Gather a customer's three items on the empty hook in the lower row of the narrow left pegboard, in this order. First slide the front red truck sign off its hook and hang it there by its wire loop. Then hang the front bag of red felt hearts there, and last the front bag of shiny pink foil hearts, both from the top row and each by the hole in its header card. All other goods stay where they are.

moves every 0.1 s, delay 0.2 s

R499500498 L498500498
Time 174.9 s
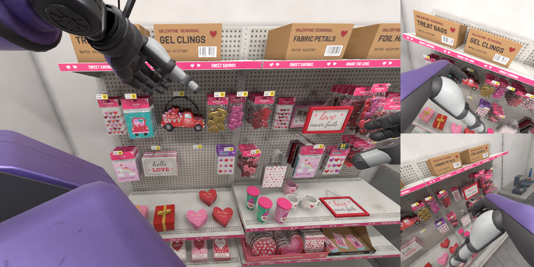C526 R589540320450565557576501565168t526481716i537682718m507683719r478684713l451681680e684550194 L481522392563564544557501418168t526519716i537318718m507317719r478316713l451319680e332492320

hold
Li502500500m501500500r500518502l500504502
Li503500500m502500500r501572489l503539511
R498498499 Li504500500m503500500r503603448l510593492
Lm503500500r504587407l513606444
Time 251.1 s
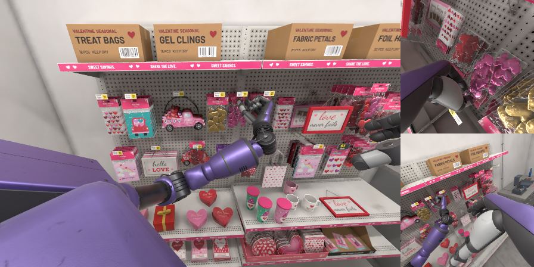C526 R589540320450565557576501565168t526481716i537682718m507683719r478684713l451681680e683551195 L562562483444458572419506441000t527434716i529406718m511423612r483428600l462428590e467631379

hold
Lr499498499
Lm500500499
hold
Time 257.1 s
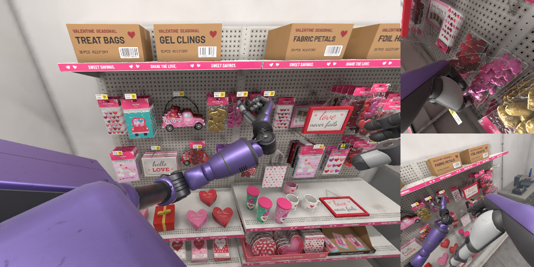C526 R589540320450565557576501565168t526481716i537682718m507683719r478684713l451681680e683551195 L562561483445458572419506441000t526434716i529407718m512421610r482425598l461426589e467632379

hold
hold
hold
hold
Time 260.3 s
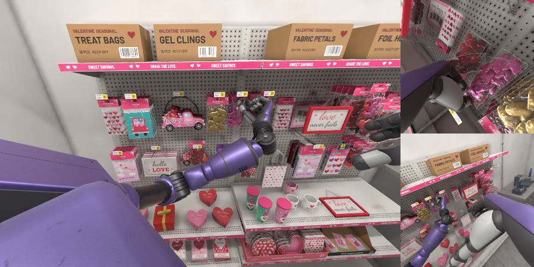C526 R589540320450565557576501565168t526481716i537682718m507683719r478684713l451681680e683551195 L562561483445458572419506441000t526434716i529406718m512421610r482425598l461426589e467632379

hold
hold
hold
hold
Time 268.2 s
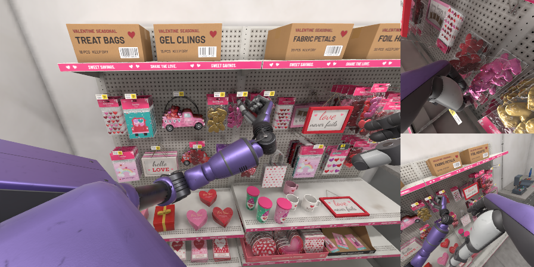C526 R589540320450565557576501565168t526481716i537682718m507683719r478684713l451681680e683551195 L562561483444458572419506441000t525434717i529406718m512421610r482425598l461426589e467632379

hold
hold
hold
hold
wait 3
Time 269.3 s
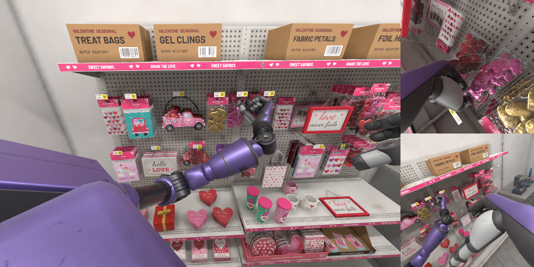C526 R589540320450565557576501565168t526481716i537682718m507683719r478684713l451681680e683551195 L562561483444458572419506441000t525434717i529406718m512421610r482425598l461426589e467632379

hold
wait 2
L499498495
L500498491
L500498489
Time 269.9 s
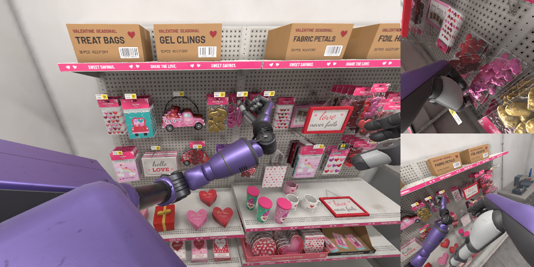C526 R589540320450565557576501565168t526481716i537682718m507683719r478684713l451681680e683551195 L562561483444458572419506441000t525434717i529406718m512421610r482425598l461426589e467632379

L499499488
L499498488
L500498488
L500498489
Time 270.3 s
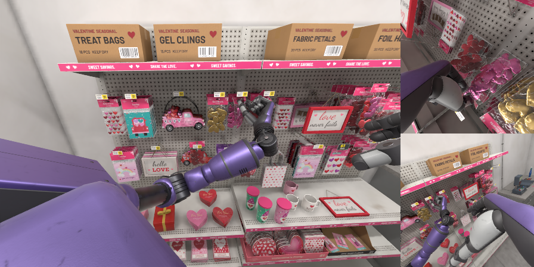C526 R589540320450565557576501565168t526481716i537682718m507683719r478684713l451681680e683551195 L562561478445458572419506442000t526434717i529406718m512421610r482425598l461426589e466633378

L500499490i500506498
hold
L499499498
Li501507498
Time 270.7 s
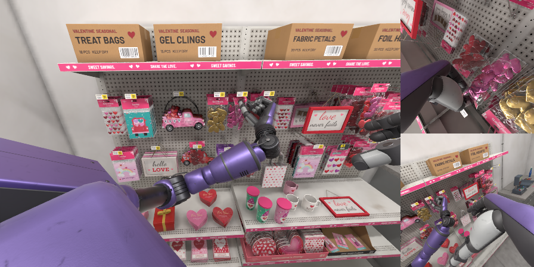C526 R589540320450565557576501565168t526481716i537682718m507683719r478684713l451681680e683551195 L562561475445458572419506442000t526433717i529406718m512421610r482425598l461426589e467634377

Lt501492498
hold
Li501507498
Li501508498
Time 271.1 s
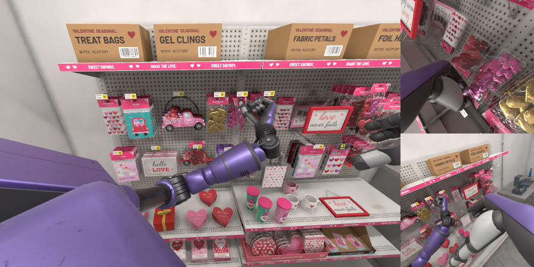C526 R589540320450565557576501565168t526481716i537682718m507683719r478684713l451681680e683551195 L562561475444458572419506441000t526433717i529406718m512421609r482425598l461426589e467634377

hold
Lt501490497
Li501508497
hold
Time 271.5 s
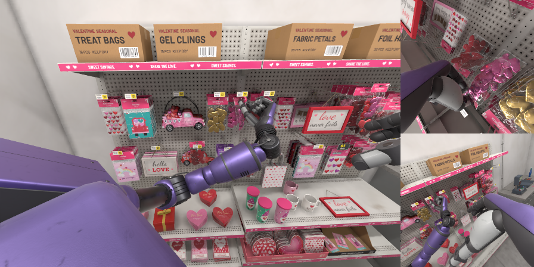C526 R589540320450565557576501565168t526481716i537682718m507683719r478684713l451681680e683551195 L562561475445458572419506441000t526434717i529407719m512421609r482425598l461426589e467634377

hold
hold
hold
hold
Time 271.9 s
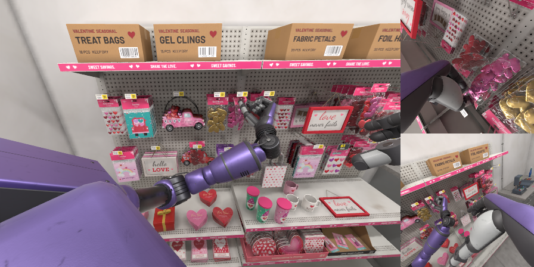C526 R589540320450565557576501565168t526481716i537682718m507683719r478684713l451681680e683551195 L562561475445458572419506441000t526434717i529407719m512421609r482425598l461426589e467634377

hold
hold
hold
hold
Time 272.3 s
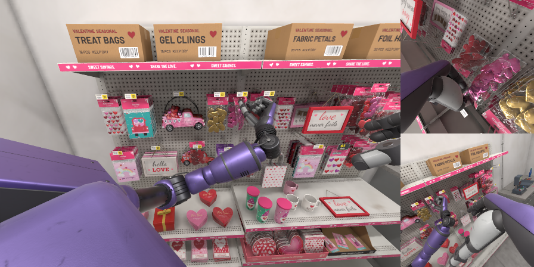C526 R589540320450565557576501565168t526481716i537682718m507683719r478684713l451681680e683551195 L562561475445458572419506441000t525434717i529407719m512421609r482425598l461426589e467634377

hold
hold
hold
hold
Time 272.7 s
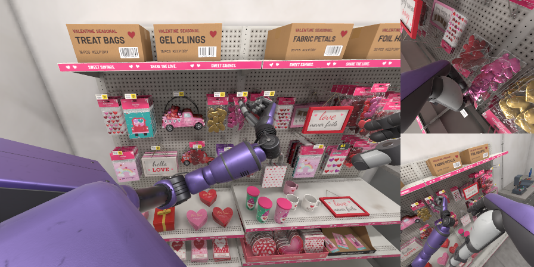C526 R589540320450565557576501565168t526481716i537682718m507683719r478684713l451681680e683551195 L562561475444458572419506441000t525434717i529407719m512421609r482425598l461426589e467634377

hold
hold
hold
hold
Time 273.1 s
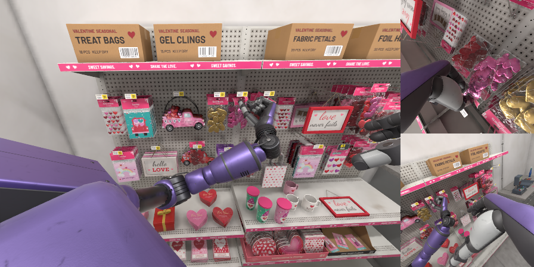C526 R589540320450565557576501565168t526481716i537682718m507683719r478684713l451681680e683551195 L562561475444458572419506441000t526434717i529407719m512421609r482425598l461426589e467634377

hold
hold
hold
hold
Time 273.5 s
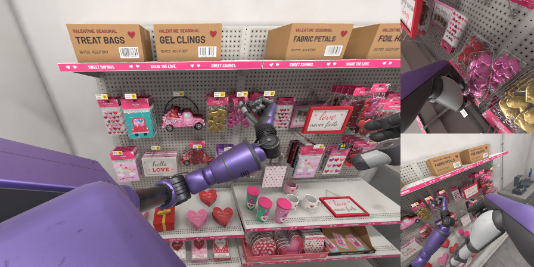C526 R589540320450565557576501565168t526481716i537682718m507683719r478684713l451681680e683551195 L562561475444458572419506441000t526434717i529407719m512421609r482425598l461426589e467634377

hold
hold
hold
hold
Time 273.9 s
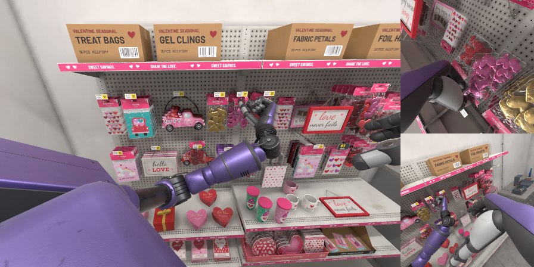C526 R589540320450565557576501565168t526481716i537682718m507683719r478684713l451681680e683551195 L562561475444458572419506441000t526434717i529407719m512421609r482425598l461426589e467634377

hold
hold
hold
hold
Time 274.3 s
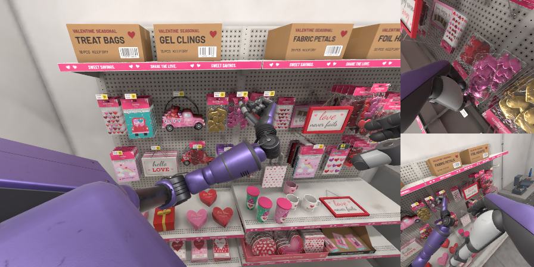C526 R589540320450565557576501565168t526481716i537682718m507683719r478684713l451681680e683551195 L562561475444458572419506441000t526434717i529407719m512421609r482425598l461426589e467634377

hold
hold
hold
hold
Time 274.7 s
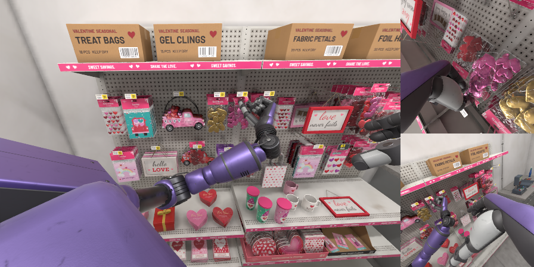C526 R589540320450565557576501565168t526481716i537682718m507683719r478684713l451681680e683551195 L562561475444458572419506441000t526434717i529407719m512421609r482425598l461426589e467634377

hold
hold
hold
hold
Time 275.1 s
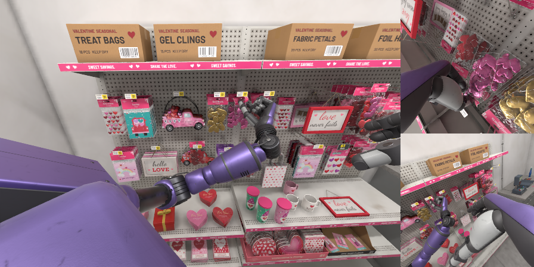C526 R589540320450565557576501565168t526481716i537682718m507683719r478684713l451681680e683551195 L562561475444458572419506441000t526434717i529407719m512421609r482425598l461426589e467634377

hold
hold
hold
hold
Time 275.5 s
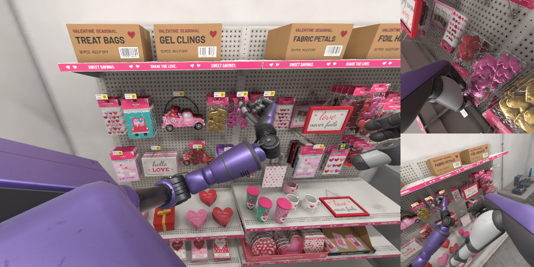C526 R589540320450565557576501565168t526481716i537682718m507683719r478684713l451681680e683551195 L562561475444458572419506441000t526434717i529407719m512421609r482425598l461426589e467634377

hold
hold
hold
hold
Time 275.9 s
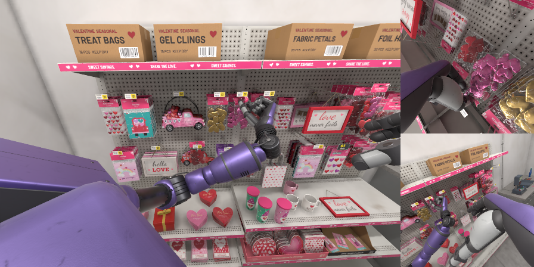C526 R589540320450565557576501565168t526481716i537682718m507683719r478684713l451681680e683551195 L562561475444458572419506441000t526434717i529407719m512421609r482425598l461426589e467634377

hold
hold
hold
hold
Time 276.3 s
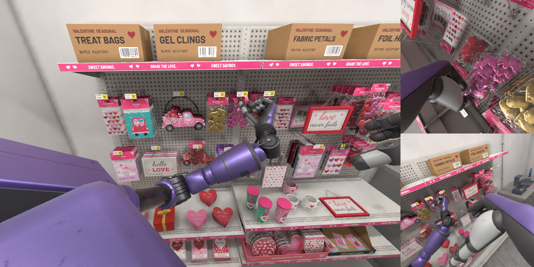C526 R589540320450565557576501565168t526481716i537682718m507683719r478684713l451681680e683551195 L562561475444458572419506441000t526434717i529407719m512421609r482425598l461426589e467634377

hold
hold
hold
hold
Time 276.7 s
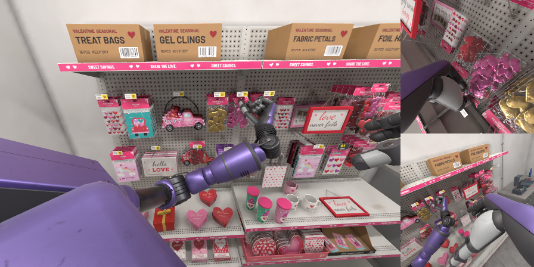C526 R589540320450565557576501565168t526481716i537682718m507683719r478684713l451681680e683551195 L562561475444458572419506441000t526434717i529407719m512421609r482425598l461426589e467634377

hold
hold
hold
hold
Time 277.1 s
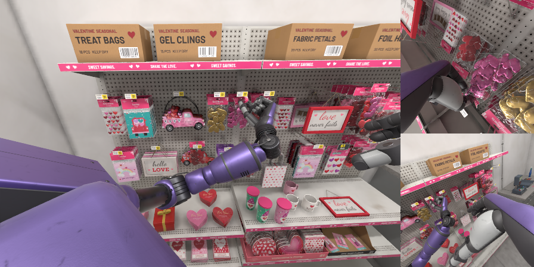C526 R589540320450565557576501565168t526481716i537682718m507683719r478684713l451681680e683551195 L562561475444458572419506441000t526434717i529407719m512421609r482425598l461426589e467634377

hold
hold
hold
hold
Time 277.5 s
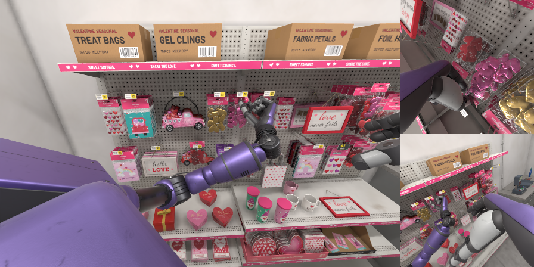C526 R589540320450565557576501565168t526481716i537682718m507683719r478684713l451681680e683551195 L562561475444458572419506441000t526433717i529407719m512421609r482425598l461426589e467634377

hold
hold
hold
hold
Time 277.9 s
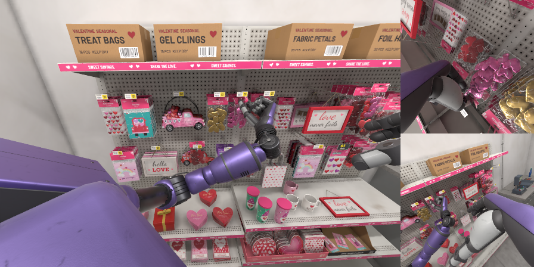C526 R589540320450565557576501565168t526481716i537682718m507683719r478684713l451681680e683551195 L562561475444458572419506441000t525434717i529407719m512421609r482425598l461426589e467634377

hold
hold
hold
hold
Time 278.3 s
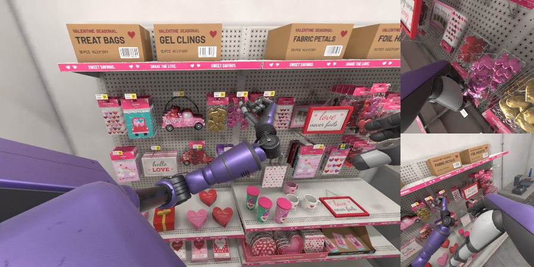C526 R589540320450565557576501565168t526481716i537682718m507683719r478684713l451681680e683551195 L562561475444458571420506441000t525434717i529407719m512421609r482425598l461426589e468634377

hold
hold
hold
hold
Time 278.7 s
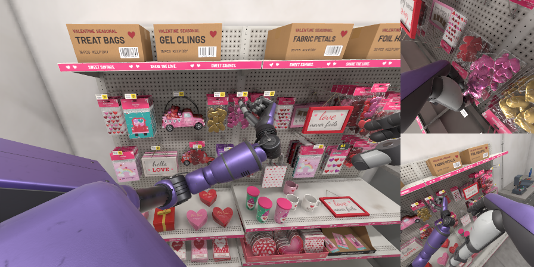C526 R589540320450565557576501565168t526481716i537682718m507683719r478684713l451681680e683551195 L562561475444458571420506440000t525434717i529407719m512421609r482425598l461426589e468634377

hold
hold
hold
hold
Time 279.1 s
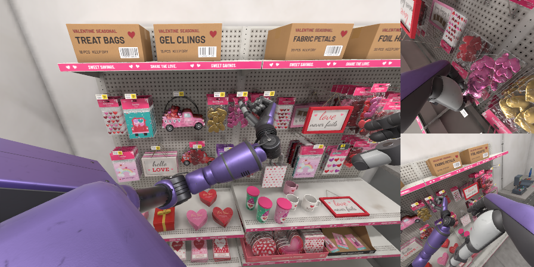C526 R589540320450565557576501565168t526481716i537682718m507683719r478684713l451681680e683551195 L562561475444458571420506440000t525434717i529407718m512421609r482425598l461426589e468634377

hold
hold
hold
hold
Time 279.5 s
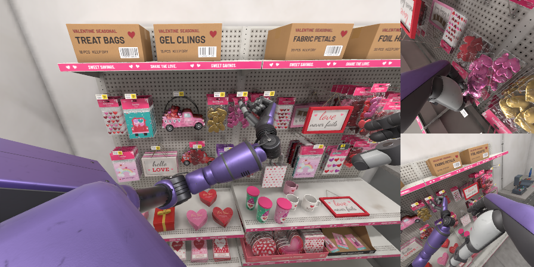C526 R589540320450565557576501565168t526481716i537682718m507683719r478684713l451681680e683551195 L562561475444458571420506440000t525434717i529407718m512421609r482425598l461426589e468634377

hold
hold
hold
hold
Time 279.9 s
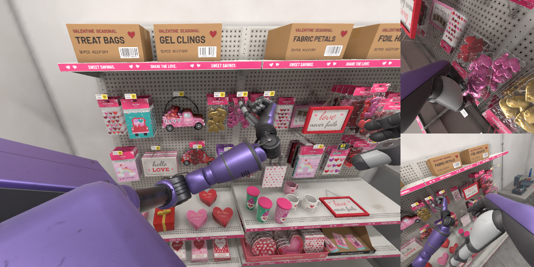C526 R589540320450565557576501565168t526481716i537682718m507683719r478684713l451681680e683551195 L562561475444458571420506440000t525434717i529408718m512421609r482425598l461426589e468634377

hold
hold
hold
hold
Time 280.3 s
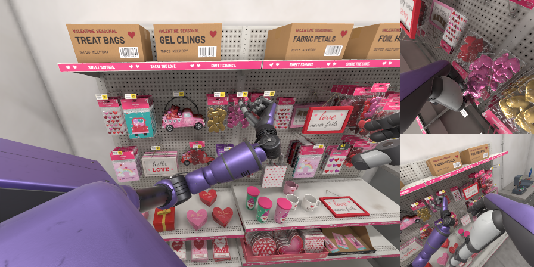C526 R589540320450565557576501565168t526481716i537682718m507683719r478684713l451681680e683551195 L562561475444458571420506440000t525434717i529408718m512421609r482425598l461426589e468634377

hold
hold
hold
hold
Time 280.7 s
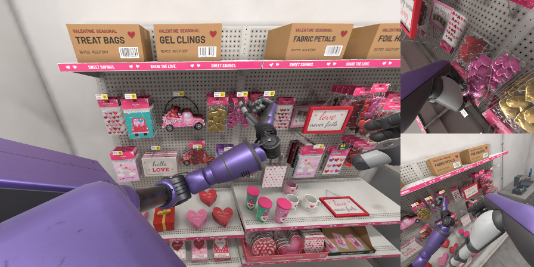C526 R589540320450565557576501565168t526481716i537682718m507683719r478684713l451681680e683551195 L562561475444458571420506441000t526434717i529407718m512421609r482425598l461426589e468634377

hold
hold
hold
hold
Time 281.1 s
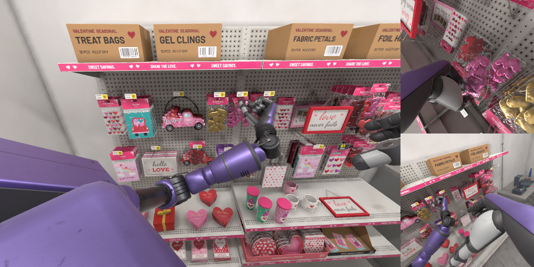C526 R589540320450565557576501565168t526481716i537682718m507683719r478684713l451681680e683551195 L562561475444458572419506441000t525434717i529407719m512421609r482425598l461426589e467634377

hold
hold
hold
hold
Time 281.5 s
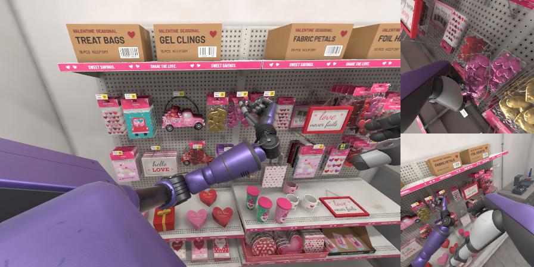C526 R589540320450565557576501565168t526481716i537682718m507683719r478684713l451681680e683551195 L562561475444458572419506441000t525433717i529406719m512421609r482425598l461426589e467634377

hold
hold
hold
hold
